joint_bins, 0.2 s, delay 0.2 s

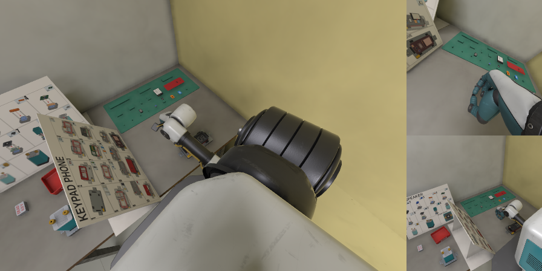R joints -5 7 112 6 -68 22, 426 -247 31, 5 21 -98, 97 -26 0, 0, tips 17 35 106, 19 55 108, 7 44 67, -10 41 59, -22 41 54. Torso joints 448. Base. Head -50 60. Camera 34 -55 684, 32 -38 -87, -76 -64 0

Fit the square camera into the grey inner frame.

97 137 148 128 139 137 0 128 128 128 128 128 128 128 128 128 128 128 128 128 128 128 128 128 128 128 128 128
